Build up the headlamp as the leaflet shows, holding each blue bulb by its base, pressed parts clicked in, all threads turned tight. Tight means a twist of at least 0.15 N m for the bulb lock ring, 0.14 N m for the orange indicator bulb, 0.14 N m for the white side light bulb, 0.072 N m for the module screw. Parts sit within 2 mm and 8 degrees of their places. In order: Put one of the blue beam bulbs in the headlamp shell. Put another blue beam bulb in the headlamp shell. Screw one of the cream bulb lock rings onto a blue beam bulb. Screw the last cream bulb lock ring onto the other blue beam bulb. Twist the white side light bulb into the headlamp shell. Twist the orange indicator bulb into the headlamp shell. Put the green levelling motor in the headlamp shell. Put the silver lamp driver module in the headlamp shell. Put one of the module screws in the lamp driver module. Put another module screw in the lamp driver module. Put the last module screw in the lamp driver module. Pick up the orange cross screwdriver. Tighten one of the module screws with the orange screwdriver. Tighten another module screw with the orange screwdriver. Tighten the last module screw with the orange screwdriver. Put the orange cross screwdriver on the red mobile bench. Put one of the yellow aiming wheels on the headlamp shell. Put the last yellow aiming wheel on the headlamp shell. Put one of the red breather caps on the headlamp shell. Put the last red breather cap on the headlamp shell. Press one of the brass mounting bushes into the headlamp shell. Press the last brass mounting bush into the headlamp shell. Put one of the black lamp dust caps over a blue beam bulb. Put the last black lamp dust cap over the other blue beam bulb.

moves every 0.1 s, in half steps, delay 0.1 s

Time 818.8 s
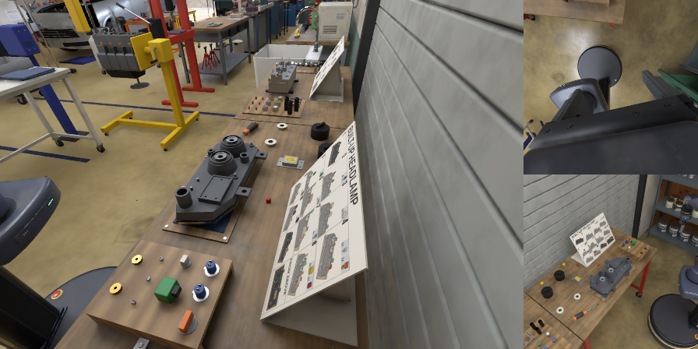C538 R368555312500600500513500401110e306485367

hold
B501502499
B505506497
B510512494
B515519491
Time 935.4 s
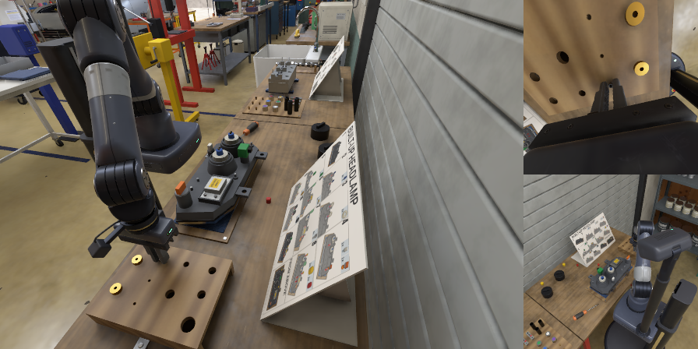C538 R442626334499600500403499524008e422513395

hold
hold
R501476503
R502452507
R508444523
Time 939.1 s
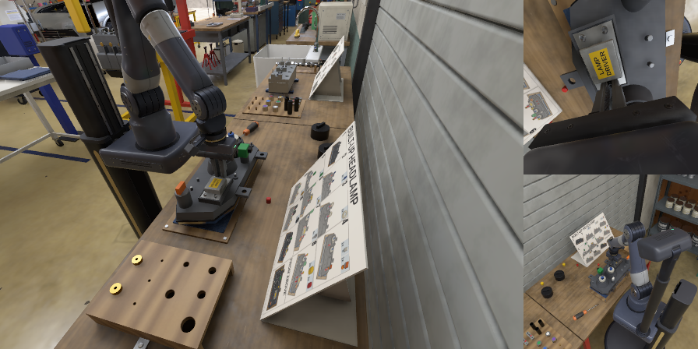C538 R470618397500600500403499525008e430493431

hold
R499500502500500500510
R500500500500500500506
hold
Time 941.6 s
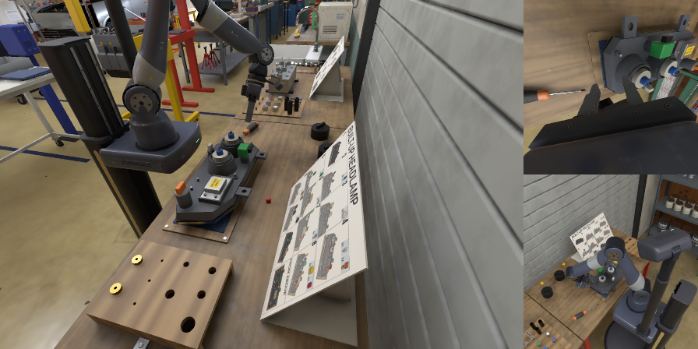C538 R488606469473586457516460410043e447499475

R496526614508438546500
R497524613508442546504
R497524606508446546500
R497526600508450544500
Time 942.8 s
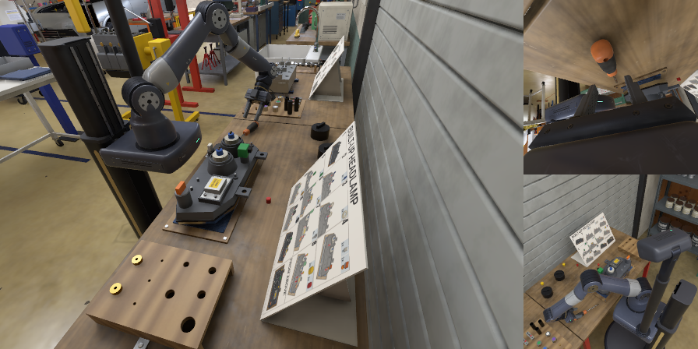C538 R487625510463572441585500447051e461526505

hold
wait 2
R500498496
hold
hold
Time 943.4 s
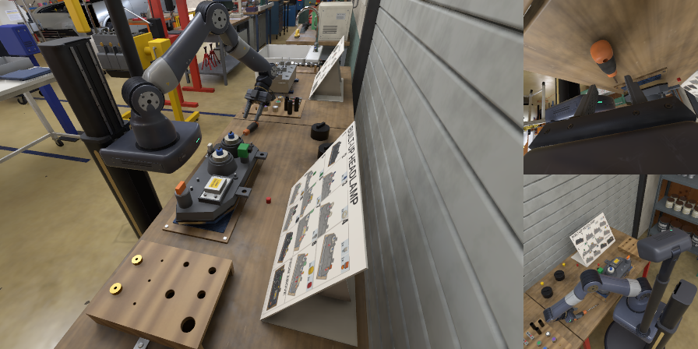C538 R487625509463572441585500447051e461526505

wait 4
R501516498
R503532497
R503538497502502501500
R499538497
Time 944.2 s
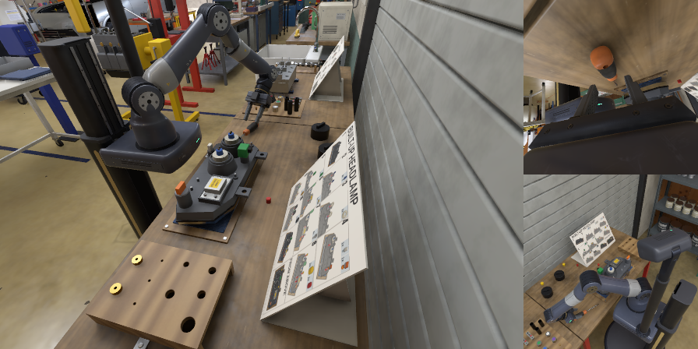C538 R488629509463572441585500447051e463529506

R496536499500500500500
R498530499500500500460
R499516497500500500460
R499504497500500500460
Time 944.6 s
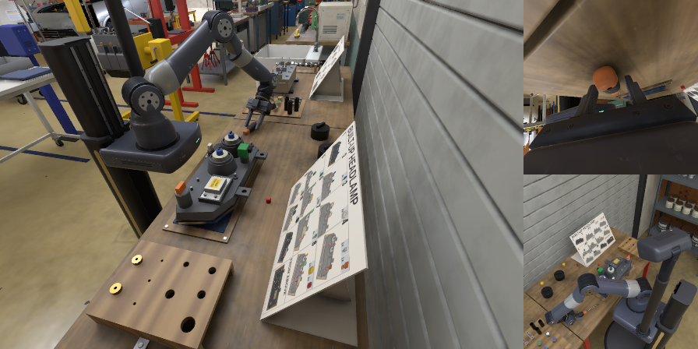C538 R488637509462572441584501446043e465534507

R498500499500500500461
hold
hold
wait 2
R499476497
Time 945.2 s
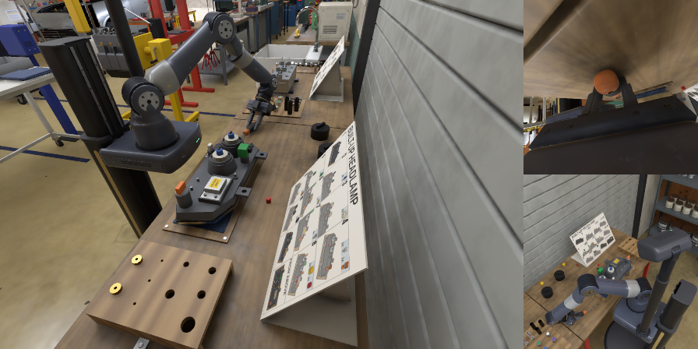C538 R488637509462571441584500446033e465534507

R498448493503500499500
R498420478506500496500
R496408460509500493500
R497402443514500492500
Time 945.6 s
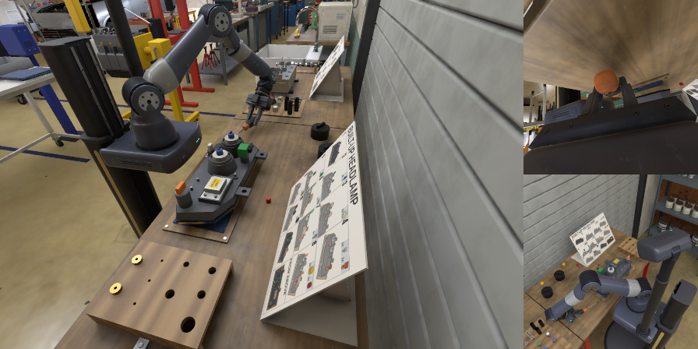C538 R488625506464574444584500446033e459520500

R498402433514500491500
R497404430515500489500
R497406432517500489500
R497408430516500491500
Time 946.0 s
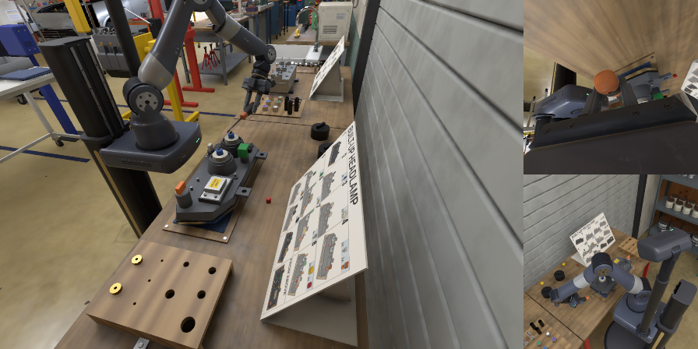C538 R488604492470583454585500447033e446501483

R499408426517498489500
R497412421518498488500
R497418415520500487500
R497430409520500487500
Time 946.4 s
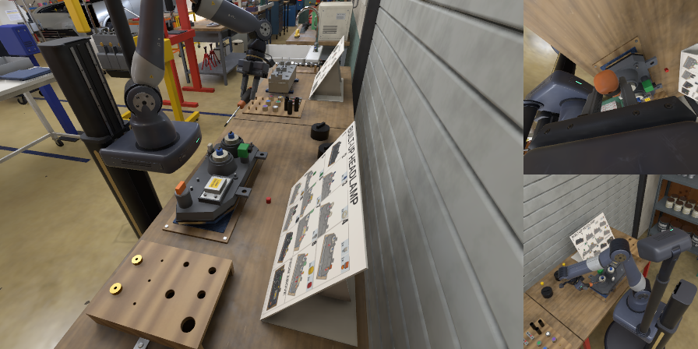C538 R487585475478592466585501447033e429489467

R496440400523500485500
R496454395526500484500
R498464390526500484500
R497478387526500482500
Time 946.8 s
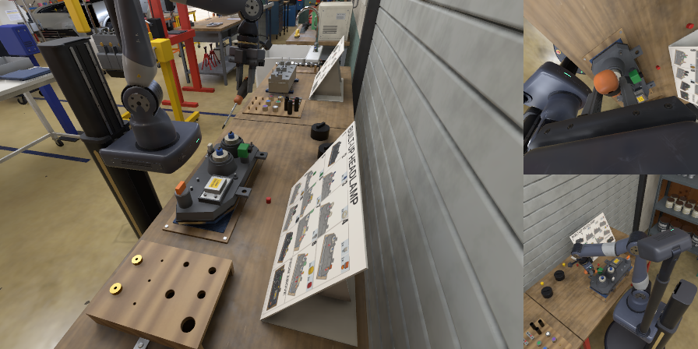C538 R487573453489598485585501447033e413485457

R497490387526500482500
R499500394524500484500
R499508403521500485500
R498526428515500489500
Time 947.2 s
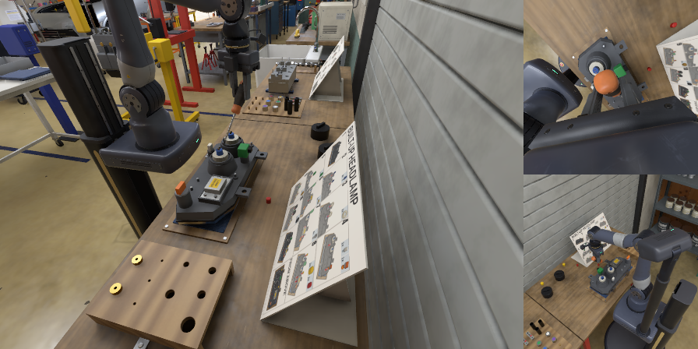C538 R487571430502600505585501448033e411485453

R499540454509500493500
R501544477504500495500
R499540491
R498526499500500500500
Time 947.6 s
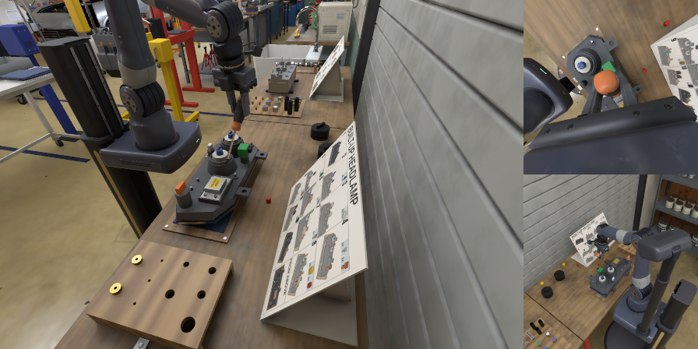C538 R487580421507599512585500448033e415486450

R500512500
R500504500
hold
hold
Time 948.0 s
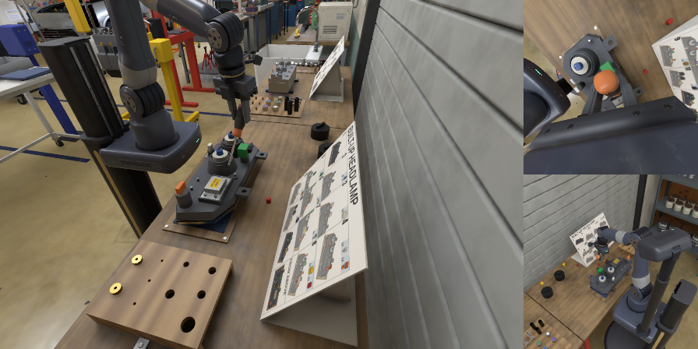C538 R487582421507599512585500448033e416486449

hold
hold
R499500502
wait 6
R499520502
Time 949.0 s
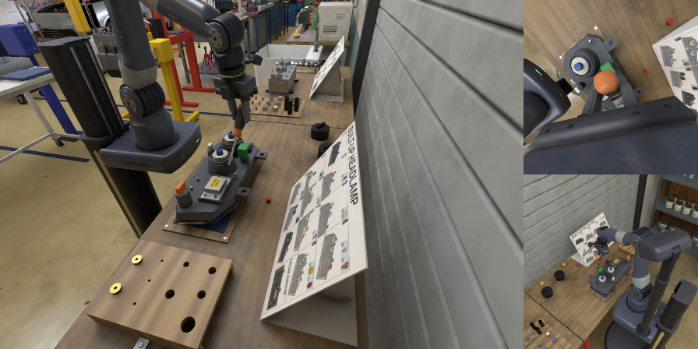C538 R487582421507599512585500448033e416486449

R498540499
R494536489
R485520477497500501500
R479498470495500502500
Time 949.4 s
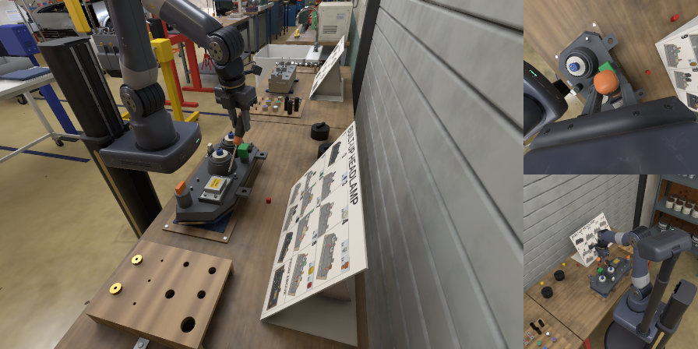C538 R485589419507599511585500448033e419487447

R480484469495500502500
R477478461491500505500
R477480459490498505500
R476482463490500505500
